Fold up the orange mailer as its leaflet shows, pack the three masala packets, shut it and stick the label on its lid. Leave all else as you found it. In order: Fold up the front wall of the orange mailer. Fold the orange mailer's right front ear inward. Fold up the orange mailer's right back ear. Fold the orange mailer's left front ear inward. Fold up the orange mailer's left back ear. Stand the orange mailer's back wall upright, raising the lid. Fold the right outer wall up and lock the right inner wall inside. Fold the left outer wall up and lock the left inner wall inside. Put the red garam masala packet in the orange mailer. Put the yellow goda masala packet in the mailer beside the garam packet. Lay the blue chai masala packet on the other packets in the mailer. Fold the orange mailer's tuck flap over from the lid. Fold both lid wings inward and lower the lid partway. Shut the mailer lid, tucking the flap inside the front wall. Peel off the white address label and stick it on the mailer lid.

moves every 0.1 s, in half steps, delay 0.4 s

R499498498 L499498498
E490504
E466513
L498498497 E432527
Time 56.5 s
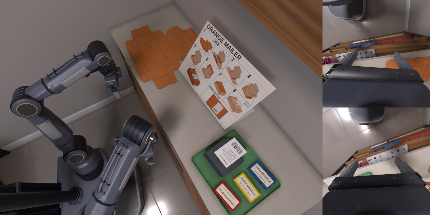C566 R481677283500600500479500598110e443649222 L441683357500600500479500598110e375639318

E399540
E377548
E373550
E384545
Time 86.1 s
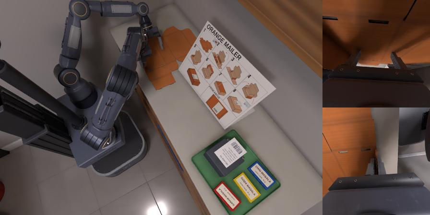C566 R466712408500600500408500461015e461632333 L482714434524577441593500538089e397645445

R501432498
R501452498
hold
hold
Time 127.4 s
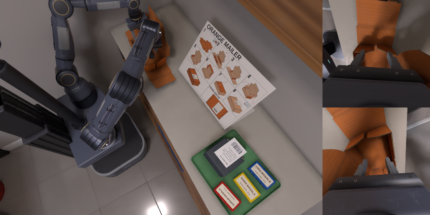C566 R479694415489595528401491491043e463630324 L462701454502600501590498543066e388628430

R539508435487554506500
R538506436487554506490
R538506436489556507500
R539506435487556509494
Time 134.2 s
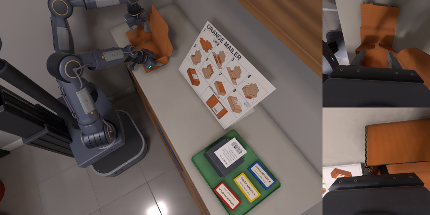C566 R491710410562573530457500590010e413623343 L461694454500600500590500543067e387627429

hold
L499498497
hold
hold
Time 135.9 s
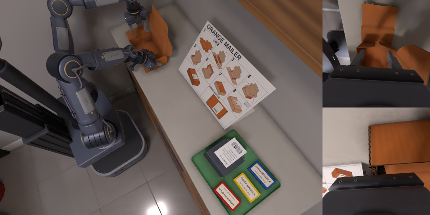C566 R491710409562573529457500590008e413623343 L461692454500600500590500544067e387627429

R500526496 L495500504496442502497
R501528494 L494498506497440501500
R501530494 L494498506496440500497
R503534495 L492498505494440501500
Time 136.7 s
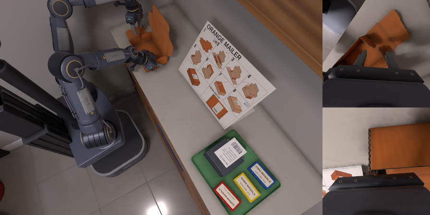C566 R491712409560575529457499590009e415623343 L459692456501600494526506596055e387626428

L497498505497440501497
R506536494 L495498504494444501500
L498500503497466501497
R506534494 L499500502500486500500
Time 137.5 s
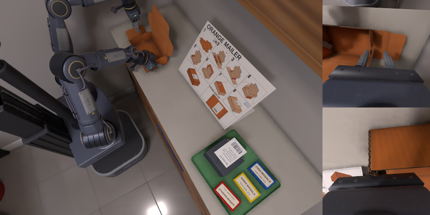C566 R491712409558576529457499590009e417623342 L456692459505600491457510590043e386625426

L499498497500500500497
hold
L499500497500500500497
hold
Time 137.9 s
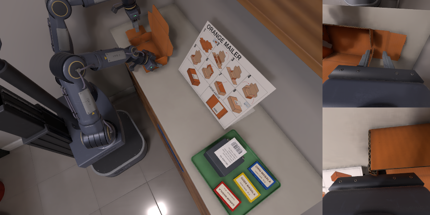C566 R491712409559576529457499590009e416623342 L457692459505599491457510590037e386625426

L499498497500500500497
hold
L499498497500500500497
hold
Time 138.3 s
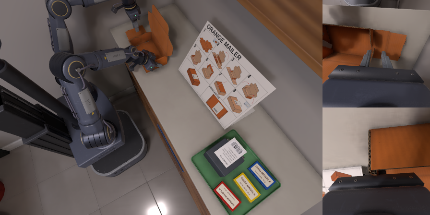C566 R491712409559576529457499590009e416623342 L457692459505599491457510590031e386625426

L501500498500500500497
R505514496503500492509
R505520496 L499498497502500501497
R506528494 L499498497
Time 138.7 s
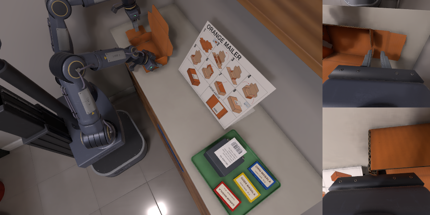C566 R491712409559576529457499590009e416623342 L457692459505599491457511590025e386625426

R506532494 L499498497500500500497
R506536494
R506538494 L501500498500500500497
hold
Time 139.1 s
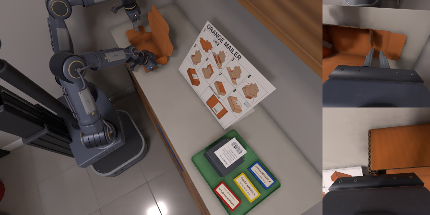C566 R491712409559576529457499590009e416623343 L457692459504600491457510590019e386625426

L501500498500500500497
R509538494
L501498498500500500497
hold
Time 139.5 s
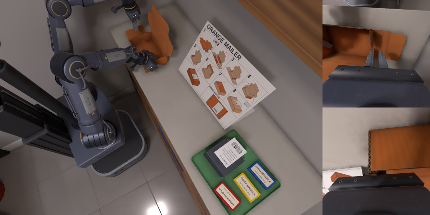C566 R491713409558576529457499590009e417623342 L457692459504599491457510590013e386625426

R508526495 L503498499500500500497
R507514497
R507510497
hold
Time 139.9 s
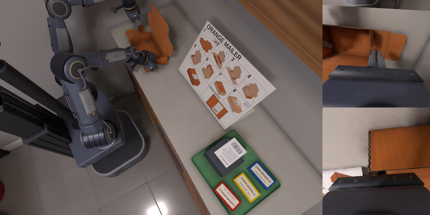C566 R491713409557577529457499590009e417623342 L456692458505599491457510590005e386625426

hold
R504506498503500492506
R505500496
R511500483
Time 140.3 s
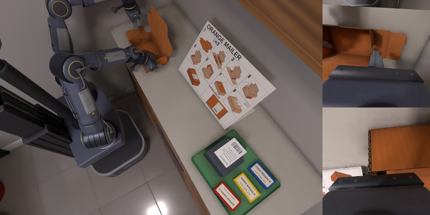C566 R491712409559576529457499590009e416623342 L457692459504599491457510590000e386625426

R518502467
R526504450
R533504440 L499500497
R533504436
R535504432 L501504498
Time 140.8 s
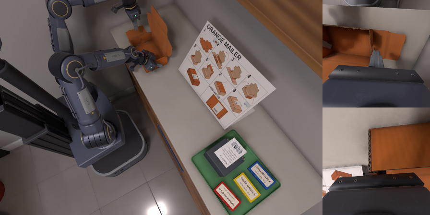C566 R492712408560574529457500590009e415623341 L457692459504599491457510590000e386625426

R534504434 L508522503
R533504436 L517546506
R528504444 L524562510
R523504455 L524564510
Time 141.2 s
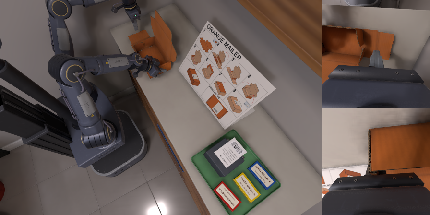C566 R498712396560574530457499590009e418620335 L457692459505599491457510590000e386625426

R514504474 L517556506
L510546504
L503526499
hold
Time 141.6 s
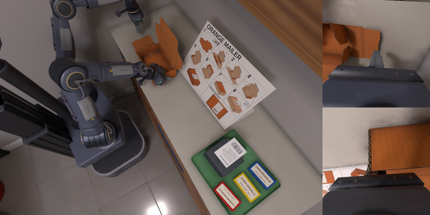C566 R504712384560574529457499590009e422617329 L461703461504599491457510590000e392629429

hold
L500498500
hold
B499494501
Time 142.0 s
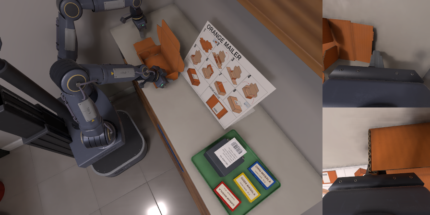C566 R505712383560574529457500590009e423617329 L463711462504599491457510590000e394631430

B498484504
B497471506
B495460508
B494452510
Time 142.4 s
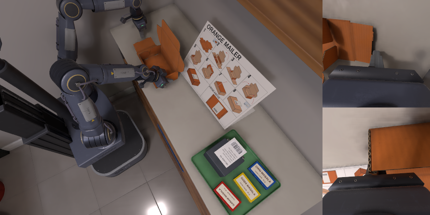C566 R505712383560574529457500590009e423617328 L463711462504599491457510590000e394631430

B493444512
B493439513
B492434514
L501498496 B492434513
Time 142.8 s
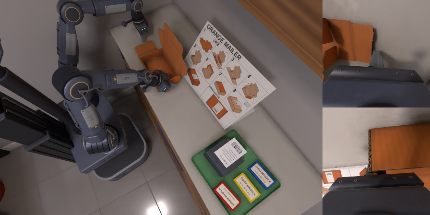C566 R510712373560574530455499589009e430617314 L466711451505599491455510589000e399631415

B492435513
B493438513
B493444512
B494450510
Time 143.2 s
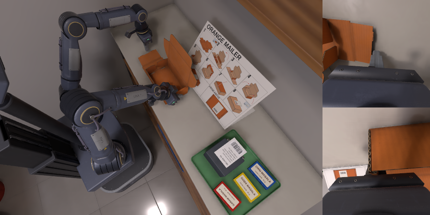C566 R520712354558574533452499588009e443617292 L473711430505599491452510587000e408631391

B495460508
B496470507
B498482504
hold
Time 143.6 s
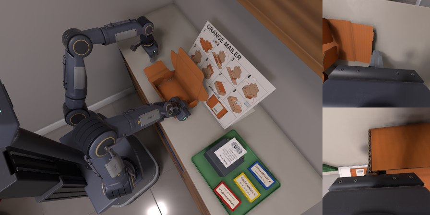C566 R530712335557574535448499586009e455617272 L481711410505599491449510585000e416631370

hold
R501504498
hold
hold
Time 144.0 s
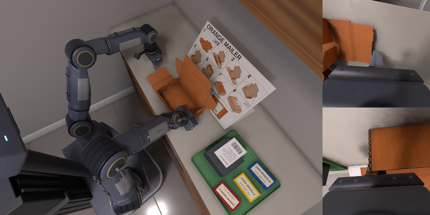C566 R535712327557574536447499585009e460617265 L484711401505599491447510584000e420631362

R500504497500500500500
R501508496
R501508496
hold
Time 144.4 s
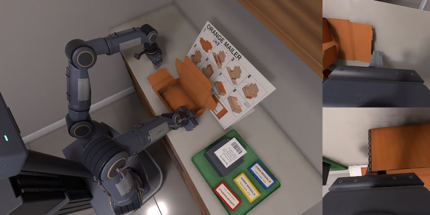C566 R535712327556574536447500585009e460617264 L484711401505599491447510584000e420631363

hold
L501514498
L504526498
R501508496 L504524495498500499500
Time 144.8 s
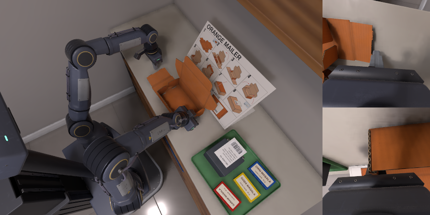C566 R535712327556575536447499585009e461617264 L484711402506599491447510584000e419631363

L505512491497500498500
L504504488497500498500
L506500489495500496500
L506490489488500493500
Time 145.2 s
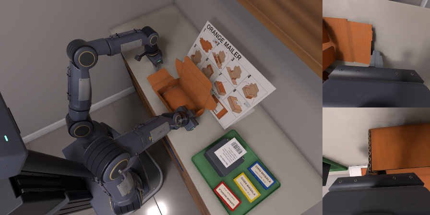C566 R535712327555575536447500584009e461617264 L485715401506599491447511584000e421632364

L504482488483500489500
L507478485478500485500
L508476483477502484514
L509476482476502486500
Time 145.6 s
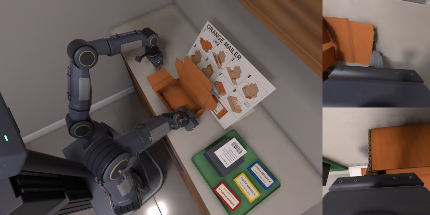C566 R535712327555575535447500585009e461617264 L486715400509599486447516583000e420632365

L511476483480502487538
L516472482491502480500
L522464482501502473540
L525462481506500469540
